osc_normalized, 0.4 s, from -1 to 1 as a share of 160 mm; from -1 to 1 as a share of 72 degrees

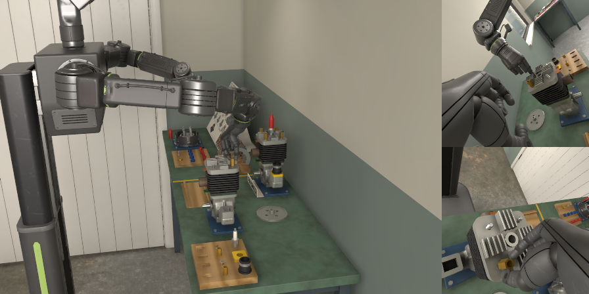R 513 -26 241, 12 -21 -97, -53 82 -24, 8, tips 12 24 104, 13 55 105, 6 36 62, -8 33 55, -18 32 50. L 447 228 313, 12 -29 -95, -35 88 -31, 18, tips 14 -18 90, 14 -60 91, 5 -36 62, -8 -34 55, -18 -32 50. Base. Camera 230 -1392 776, 17 93 -34, 98 -18 -2

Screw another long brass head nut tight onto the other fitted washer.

[-0.005, 0.001, -0.013, 0.000, 0.004, 0.099, 0.88, 0.000, -0.012, 0.001, 0.003, -0.027, 0.001, 0.000, 0.000, 0.000, 0.000, 0.000, 0.000, 0.000, 0.000, 0.000, 0.000, 0.000, 0.000, 0.000, 0.000, 0.000, 0.54, 0.000, 0.000, 0.000, 0.000, 0.000, 0.000, 0.000, 0.000, 0.000, 0.000, 0.000, 0.000, 0.000, 0.000, 0.000, 0.000, 0.000, 0.000]
